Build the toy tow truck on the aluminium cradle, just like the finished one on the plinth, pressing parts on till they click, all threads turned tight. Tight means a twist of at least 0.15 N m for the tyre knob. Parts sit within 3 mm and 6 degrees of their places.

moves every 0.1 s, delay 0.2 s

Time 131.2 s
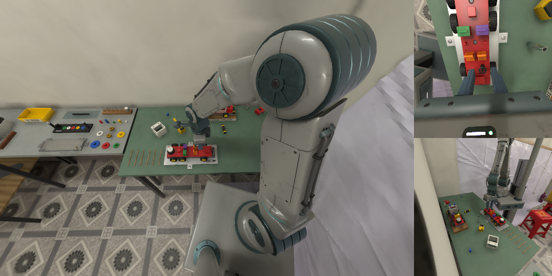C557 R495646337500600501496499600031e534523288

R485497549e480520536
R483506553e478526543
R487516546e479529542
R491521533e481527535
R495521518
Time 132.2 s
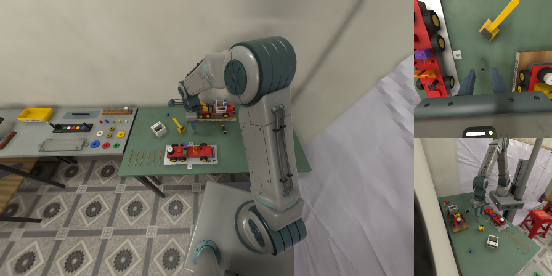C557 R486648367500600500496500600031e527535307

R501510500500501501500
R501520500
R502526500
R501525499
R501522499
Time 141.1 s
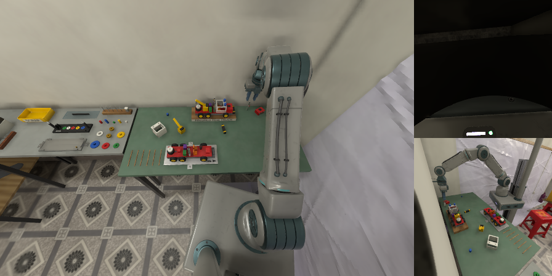C557 R569646413500600509600500502029e553552328

hold
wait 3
R500502499
hold
hold
hold
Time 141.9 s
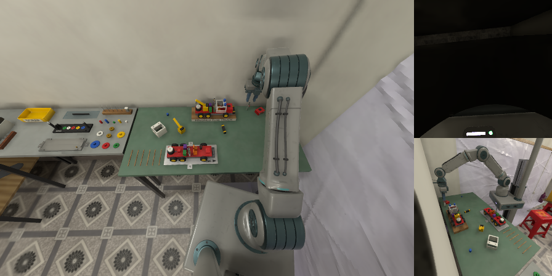C557 R569647413500600509600500501029e553553329

R501511501
R501522502500501500500
R501528501
R501526500
R501523499
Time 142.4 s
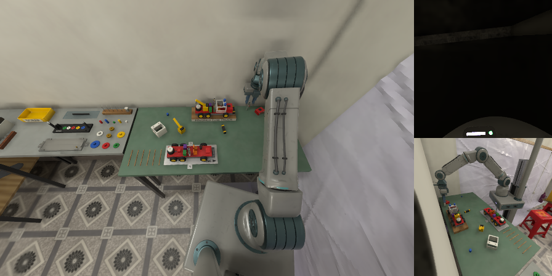C557 R569653414500600509600500500029e553555331

R501519500
R501513500
R501507500501500500470
R501503500
hold
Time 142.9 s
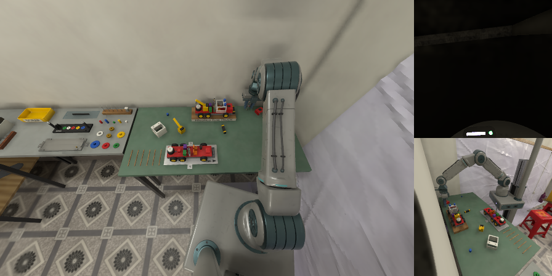C557 R569662414500600509600500500029e553560334

hold
R501499499
R499488498500498501500
R496475495500496500500
R485466485500492500500
R472465474499488500500
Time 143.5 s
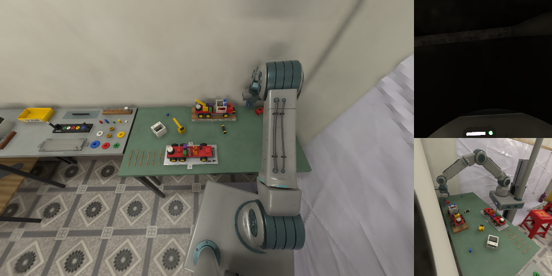C557 R569659413500600510600500502011e554559333

R461470465499483500500e476465470
R455477460499479500500
R451484457500476500500
R451488455500474500500
R451490455499472500500
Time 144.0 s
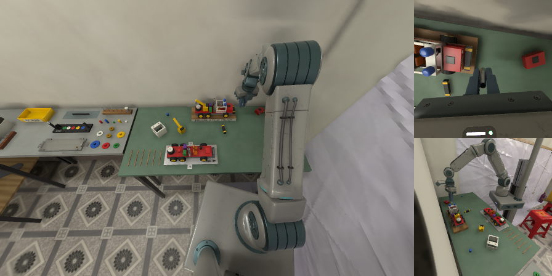C557 R551644398498600509596499529011e547542319

R451490455499471500500
R451490455499470501500
R451490455500470501500
R451490456500470500500
R450490455499471500500
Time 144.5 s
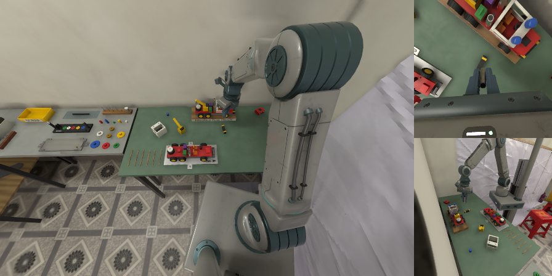C557 R525638375494600507569499573011e542529302

R451492455499472500500
R451496455499473501500
R451502455500475501500
R453509456500478500500
R461520463500483500500
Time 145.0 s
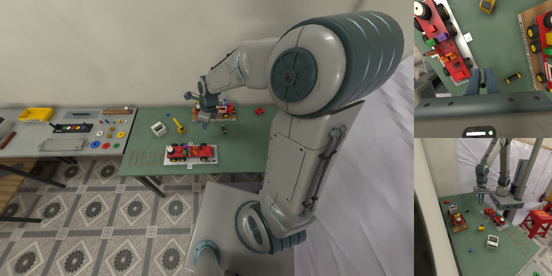C557 R498634353492600503525500597011e539523289

R471529473500487500500
R484530485499492501500e478512518
R494524494500495501500
R500513498
R501505499
